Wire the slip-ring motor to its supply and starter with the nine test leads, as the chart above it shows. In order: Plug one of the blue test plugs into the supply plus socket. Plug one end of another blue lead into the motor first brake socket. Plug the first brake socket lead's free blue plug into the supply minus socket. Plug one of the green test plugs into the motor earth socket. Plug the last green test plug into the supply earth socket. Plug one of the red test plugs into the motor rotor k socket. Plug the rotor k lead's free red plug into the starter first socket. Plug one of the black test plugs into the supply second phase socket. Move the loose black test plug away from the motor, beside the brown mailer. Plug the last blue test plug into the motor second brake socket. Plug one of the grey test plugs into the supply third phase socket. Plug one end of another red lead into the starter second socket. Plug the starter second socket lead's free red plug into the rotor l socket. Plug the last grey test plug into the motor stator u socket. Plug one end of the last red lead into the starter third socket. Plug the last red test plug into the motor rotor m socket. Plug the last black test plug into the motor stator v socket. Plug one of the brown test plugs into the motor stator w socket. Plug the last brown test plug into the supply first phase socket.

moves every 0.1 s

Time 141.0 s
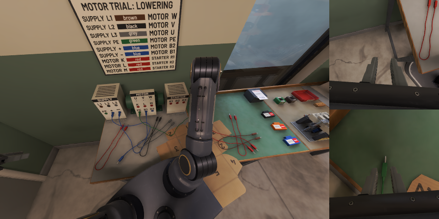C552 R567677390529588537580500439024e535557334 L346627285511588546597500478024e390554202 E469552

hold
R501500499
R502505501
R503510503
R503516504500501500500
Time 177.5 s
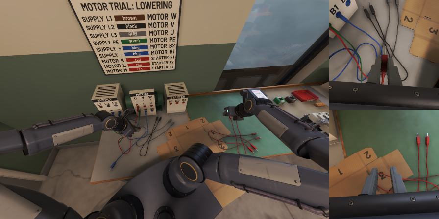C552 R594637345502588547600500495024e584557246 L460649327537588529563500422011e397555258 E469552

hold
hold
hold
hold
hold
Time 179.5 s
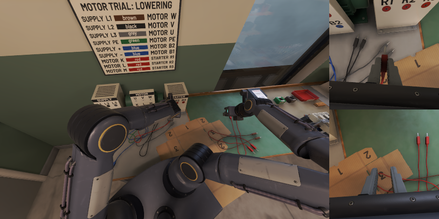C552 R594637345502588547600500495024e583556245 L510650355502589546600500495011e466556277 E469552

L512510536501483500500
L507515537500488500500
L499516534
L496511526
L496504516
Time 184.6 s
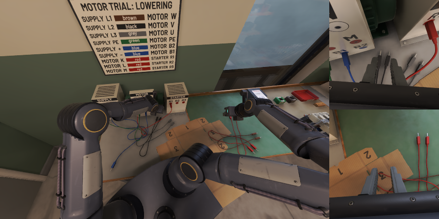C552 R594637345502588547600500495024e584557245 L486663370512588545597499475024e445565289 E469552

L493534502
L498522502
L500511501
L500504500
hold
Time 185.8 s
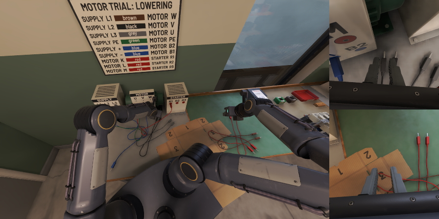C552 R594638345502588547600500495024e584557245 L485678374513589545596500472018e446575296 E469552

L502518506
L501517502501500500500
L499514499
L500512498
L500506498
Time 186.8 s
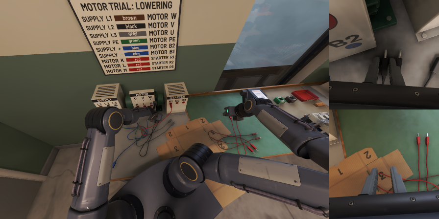C552 R594638345502588547600500495024e584557245 L484687373513588545596500472018e449580298 E469552

L499500495
L499500497
hold
hold
L500499499500500500482
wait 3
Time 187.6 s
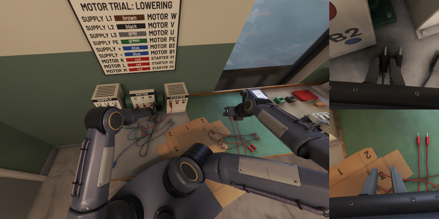C552 R594638345502588547600500495024e584557245 L484687372513588545596500472013e449579298 E469552

hold
hold
L499496498
L499491498
L499480497
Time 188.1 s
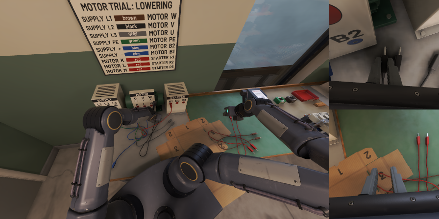C552 R594638345502588547600500495024e584556245 L484685372513588545596500472011e449578297 E469552

L499468496
L499457496
L499451495
L496450493
L490451491500499500500e480474480
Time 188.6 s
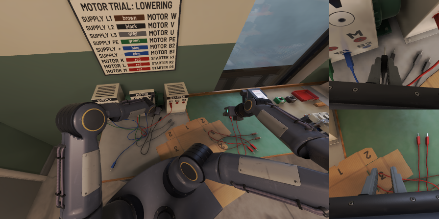C552 R594638345502588547600500495024e583557245 L483661369513588545596500472011e443565289 E469552

L480455486500498500500
L467466480500496500500
L458475476500495500500
L453481474500494500500
L451485475499494500500
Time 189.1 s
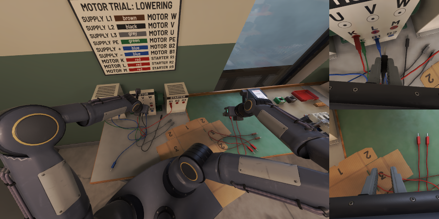C552 R594638345502588547600500495024e584557246 L463646358509588547598500480011e430551275 E469552

L450486476499494500500
L449488478500493500500
L448489481500492500500
L446490485500492500500
L443492488500491500500
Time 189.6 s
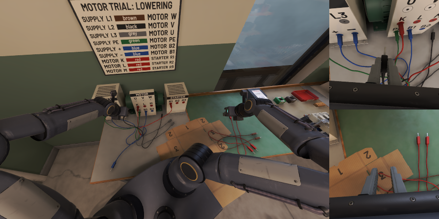C552 R594638345502588547600500495024e584557246 L435640349503588547600500494011e417545260 E469552

L444495492499490500500
L443497496499490500500
L444502502500490501500
L451508510501492501500
L464515518500494500500
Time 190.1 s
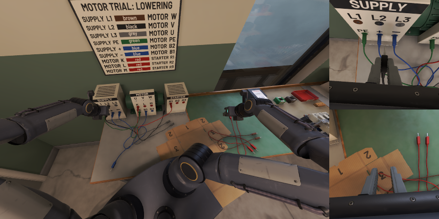C552 R594638345502588547600500495024e584557246 L409641350495588547600500510011e408547256 E469552

L482520525500497500500
L493517526
L497508519
L498501510
L499499504
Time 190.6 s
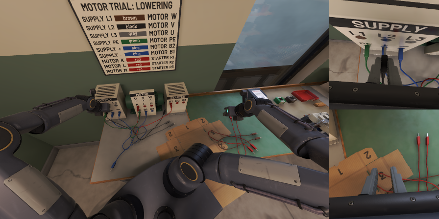C552 R594638345502588547600500495024e584557246 L404648361494588546599500512011e406555267 E469552

L500499501
hold
hold
hold
L499498501
L499498505
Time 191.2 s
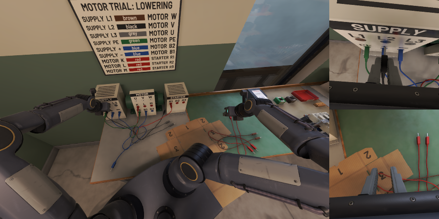C552 R594638345502588547600500495024e584557246 L404648362494588547599500512011e406555267 E469552

L499499507
L499499509
L499500510
L498499512
L498498513
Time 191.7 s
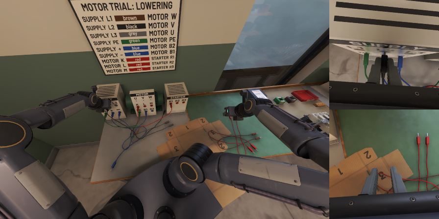C552 R594638345502588547600500495024e584557246 L403648368494589546599500512011e406559271 E469552

L498498514
L498499516e497511509
L498499516502500500500
L497499516
L497499515
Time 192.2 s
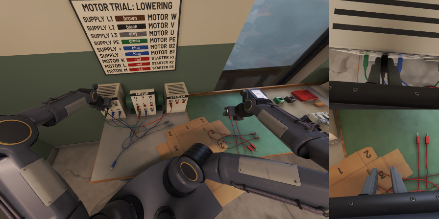C552 R594637346502588547600500495024e584557247 L403648370495590543599500512011e405562275 E469552

L498499511
L499499506
L500499502
L500498498
L501498498
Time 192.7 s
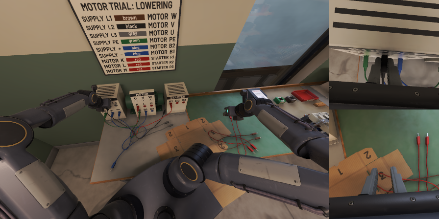C552 R594637345502588546600500495024e584557245 L403648368494589546599500512011e405560272 E469552

L501498498
hold
hold
L501498498500500500513
hold
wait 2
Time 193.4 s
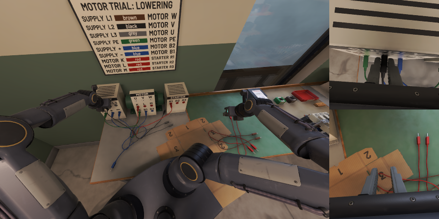C552 R594637345502588547600500495024e584557245 L403648368494589546599500513013e405560271 E469552

hold
hold
L499497498
L500491496
L501482492
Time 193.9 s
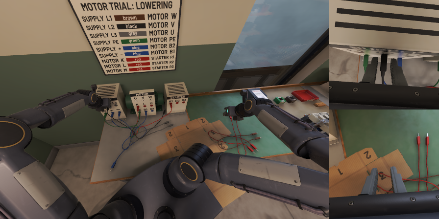C552 R594637345502589546600500495024e584557245 L403646368494589546599500512024e405559271 E469552

L501471488
L509468484500502500496
L524473482500504500500
L539488484500507500500
L549502487499509500500
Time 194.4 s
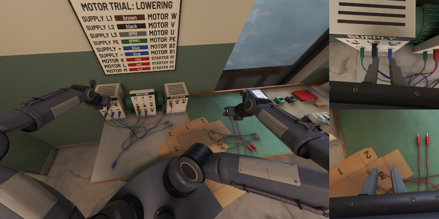C552 R594637345502588547600500495024e584557246 L413634361497589546600500507020e409550262 E469552

L551512489498510500500
L554515490499510499500
L553515490499510499500
L553514489499510500500
L553514489499510500500
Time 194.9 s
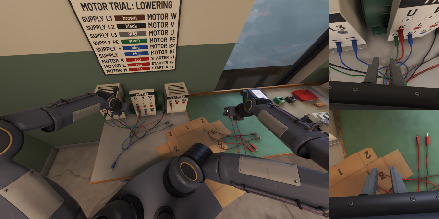C552 R594637345502588547600500495024e584557246 L441641355505590544599500488020e417549265 E469552

L554515489499510500500
L553515489499510500500
L552514489499511500500
L553514489499511500500
L553514489499510500500
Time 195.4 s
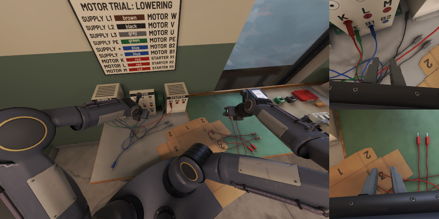C552 R594637345502588547600500495024e584557246 L467648351512591541596500471020e429550272 E469552

L553515490499510500500
L552518490499510500500
L545526492500509500500e527515520
L533536497500506500500
L519545502500504499500
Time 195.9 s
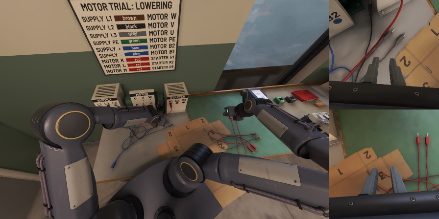C552 R594638345502588547600500495024e583557246 L493660346518591537589500455020e444557282 E469552

L507549508
L498544517
L493530530500500500500
L489516538
L489507539
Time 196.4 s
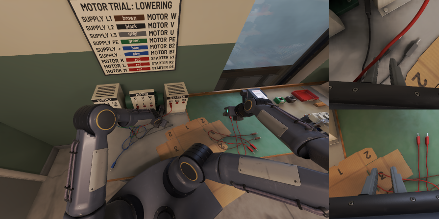C552 R594638345502588547600500495024e583556245 L494682358519591536588500453020e446573295 E469552

L491502532
L494500523
L497500511
L499499504
hold
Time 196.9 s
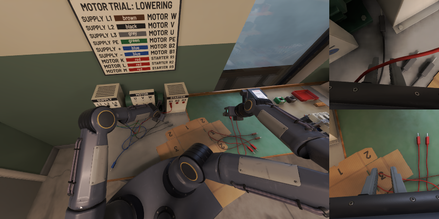C552 R594638345502588547600500495024e584557245 L492683369519591536588500453020e442581299 E469552

hold
hold
L501501501500499500496
L502504503
L503507505500499500500
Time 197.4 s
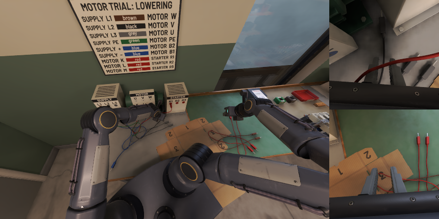C552 R594638345502588547600500495024e584556245 L492684370519591536589500454016e443582299 E469552

L504509505
L503509503
L501507501
L500503500
hold
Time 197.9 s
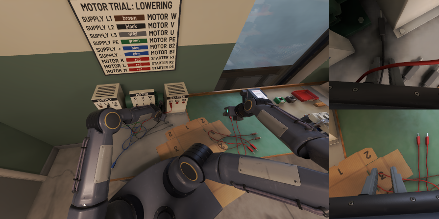C552 R594638345502588547600500495024e584557246 L494688372519591536589500454016e445586301 E469552

L500500499500499500484
hold
hold
L500500499
hold
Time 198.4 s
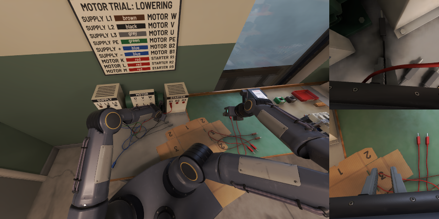C552 R594638345502588547600500495024e584557245 L494688372518591536589500455002e446586301 E469552

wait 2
L499497497
L497495493
L496492485500501500500
L496491476
L497491470501501500500
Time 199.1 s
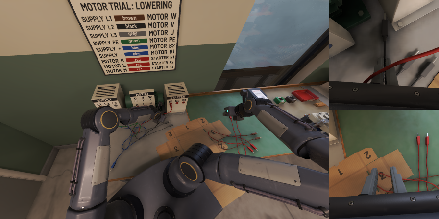C552 R594638345502588547600500495024e584556245 L492685366519591536589500454002e444580298 E469552

L499493468500502500500
L499495469
L498495472500501500500
L498496479500501500500
L499497486
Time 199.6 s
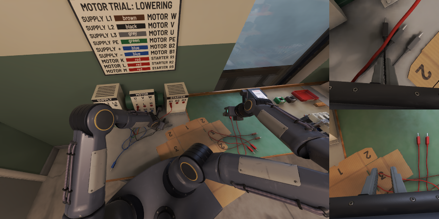C552 R594638345502588547600500495024e583557246 L491682352520591536588500452002e447569292 E469552

hold
hold
hold
hold
hold
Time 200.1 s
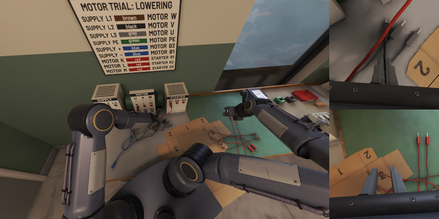C552 R594638345502588547600500495024e584557245 L491682350520591536588500452002e447568292 E469552

L499497493500501500500
L499495486500502500500
L499490475501504500500
L499486465500506500500
L498484459500509500500
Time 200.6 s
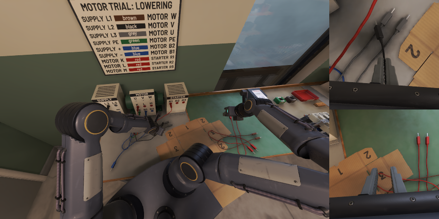C552 R594638345502588547600500495024e583557245 L491678339522591534584500446002e448561286 E469552

L497486459500511500500
L497491467500515500500
L498497476499518500500
L498501483499519500500
L498503485500520500500e458516509
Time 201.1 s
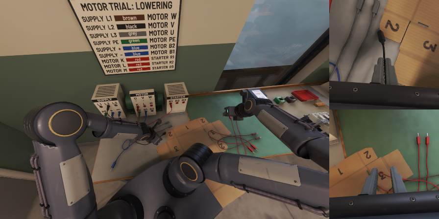C552 R594638345502588547600500495024e584557245 L490675324531591526564500423002e436557282 E469552

L498503486500520500500e459519508
L498502486500519499500e462520506
L498502485500519499500e464521505
L497503485500519500500
L498504486500518500500
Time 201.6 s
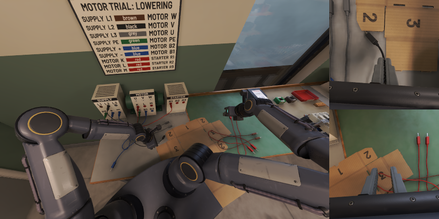C552 R594638345502588547600500495024e584557246 L489677317539591513532500405002e416568286 E469552

L499506487500517500500
L501514492500511500500
L503522496
L504521498500501500500
L503515499
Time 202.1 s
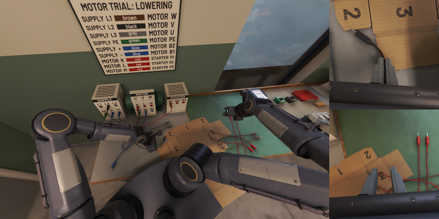C552 R594638345502588547600500495024e584557246 L490685314540591508519500402002e414576290 E469552

L501507500
L500502499
hold
hold
L500499500500500500514
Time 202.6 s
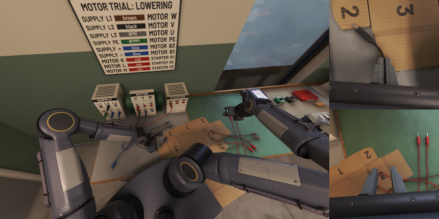C552 R594638345502588547600500495024e584557246 L490687314540591508519500402002e416577291 E469552

hold
hold
hold
L499499498500500500508
L498494498
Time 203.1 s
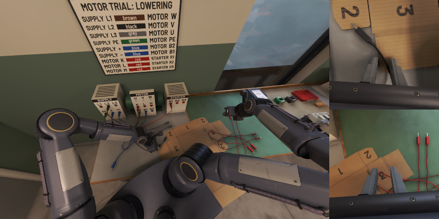C552 R594638345502588547600500495024e584557246 L490686314540591508519500402024e415577291 E469552

L498486499
L497474499
L494465498500502500500
L488465495500507499500
L483472492500513499500
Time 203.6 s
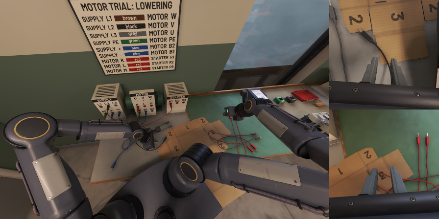C552 R594638345502588547600500495024e584557246 L487673314540591506515500401024e407572284 E469552

L480483491500517499500
L480494490500519499500
L481499490500519499500
L480499490500520499500
L479499490500520500500
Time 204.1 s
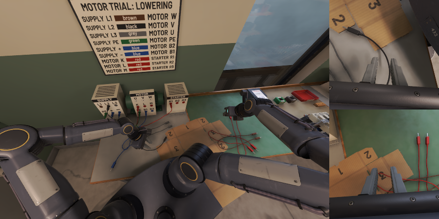C552 R594638345502588547600500495024e584557246 L476669309541591490477500403024e392580278 E469552

L479500490500520500500e482517493
L479500490500519499500
L479499490499519499500
L479499491500519500500
L479499490500519500500
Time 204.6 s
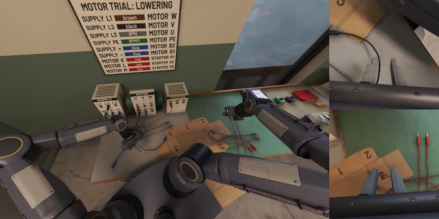C552 R594637345502588547600500495024e584557246 L466668305537590477447500415024e385587275 E469552

L479499490499519500500
L479499490499520499500
L479499490500519499500
L478499490500519500500
L478499491500519500500
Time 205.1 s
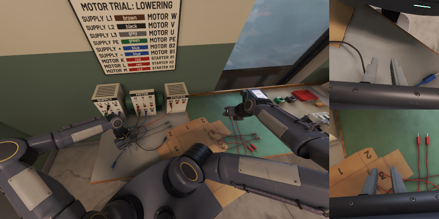C552 R594637345502588547600500495024e584557246 L453668299526590464419500442024e382590273 E469552

L478499491499519500500
L478499491499519500500
L477499491499520500500e496504497
L477499492500520500500e496504497
L478499492500519500500
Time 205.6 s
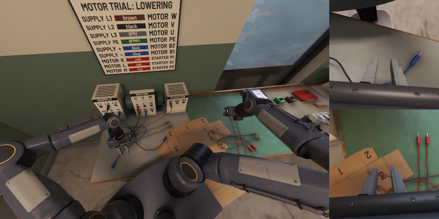C552 R594638345502588547600500495024e584557246 L441668295512589456403500474024e380592271 E469552

L478499491499519500500
L477499491499519500500
L477499491500519501500
L477499492500520501500
L478500492499520500500
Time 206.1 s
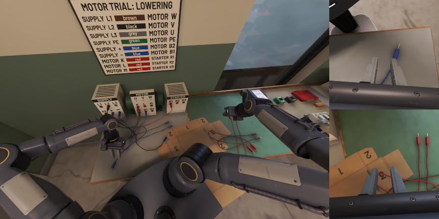C552 R594638345502588547600500495024e584557246 L429667292495589454400500510024e378591268 E469552

L478502492499519500500
L481513490499515500500e494508495
L484523489500511500500e493514496
L491523491500507500500e495514499
L496516495
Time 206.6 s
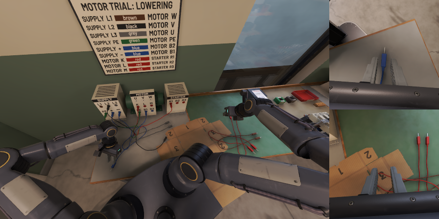C552 R594637345502588547600500495024e584557246 L422676287486588455405500531024e375594266 E469552

hold
L500502498
hold
hold
L499504498500500500497
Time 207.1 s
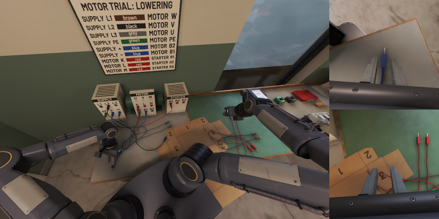C552 R594637345502588547600500495024e584557246 L421677287486588455405500531024e375596266 E469552

L498510496500499500500
L498518495
L499522496
L499520498
L499513499
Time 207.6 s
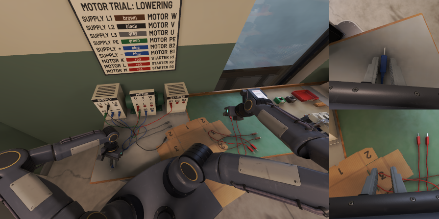C552 R594637345502588547600500495024e584557246 L421686286486588455405500530021e375600267 E469552

L500507499501500500500
hold
hold
L500500499500500500479
hold
hold
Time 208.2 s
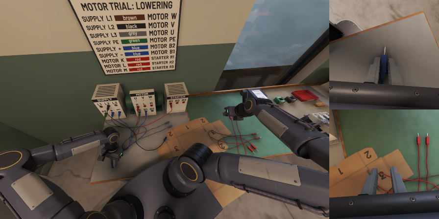C552 R594637345502588547600500495024e584557246 L421687286486588455405500530012e374601267 E469552

hold
L500499499
L500495499
L500487500e499494497
L501474502e500486495
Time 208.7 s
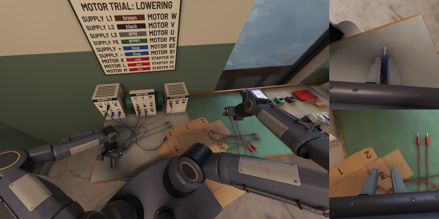C552 R594637345502588547600500495024e584557246 L421685286486588455405500530011e374600267 E469552

L502463503e502478494
L502454504500499500500e504473493
L504452505500497500500e505473493
L509461506500491500500
L513473507499485500500
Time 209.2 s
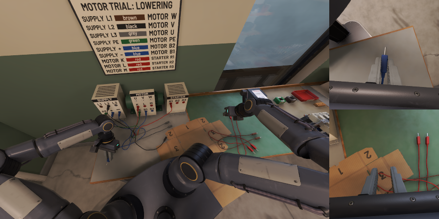C552 R594637345502588547600500495024e584557246 L424662289490588454402500521011e376587263 E469552

L515485507499481500500
L515495507500481500500
L515499507501481500500
L516499507500480500500
L516499506500480500500
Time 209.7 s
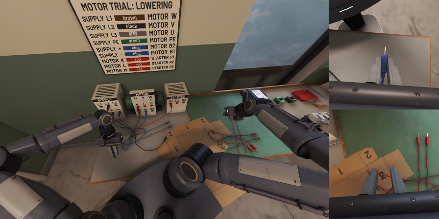C552 R594637345502588547600500495024e584557246 L432659293507588453401500485011e378585265 E469552

L515498506500481500500
L515498507501481500500
L516498508501481500500e498502499
L516499507500481499500e499502500
L515499507500480499500e500499499
